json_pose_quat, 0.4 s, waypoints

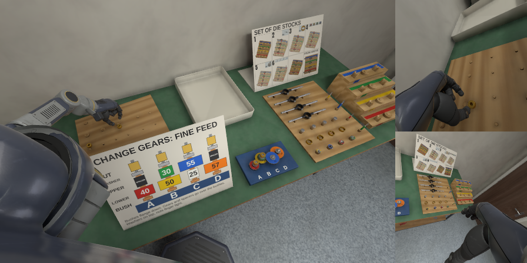R 432 -400 451, 0 0 -100, 100 0 0, 96, tips 15 -12 123, 21 106 124, 4 106 125, -13 107 122, -28 104 102. L 432 568 65, 0 0 -100, -99 13 0, 14, tips 15 -26 124, 15 -67 126, 6 -43 74, -9 -41 66, -21 -39 59. Base. Head 24 56. Camera 98 29 738, 52 23 -83, 40 -92 0
{"right": {"position": [0.432, -0.400, 0.451], "rotation": [0.001, -0.708, -0.707, 0.000], "gripper": 0.096, "thumb": [0.015, -0.012, 0.123], "index": [0.021, 0.106, 0.124], "middle": [0.004, 0.106, 0.125], "ring": [-0.013, 0.107, 0.122], "little": [-0.028, 0.104, 0.102]}, "left": {"position": [0.432, 0.568, 0.065], "rotation": [0.001, 0.658, -0.753, 0.001], "gripper": 0.014, "thumb": [0.015, -0.026, 0.124], "index": [0.015, -0.067, 0.126], "middle": [0.006, -0.043, 0.074], "ring": [-0.009, -0.041, 0.066], "little": [-0.021, -0.039, 0.059]}, "base": [0.000, 0.000, 0.000], "head": [0.411, 0.970]}

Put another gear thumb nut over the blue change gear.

{"left": {"position": [0.431, 0.568, 0.024], "rotation": [0.003, 0.643, -0.766, 0.000], "gripper": 0.017, "thumb": [0.015, -0.025, 0.124], "index": [0.015, -0.069, 0.126], "middle": [0.006, -0.044, 0.074]}}
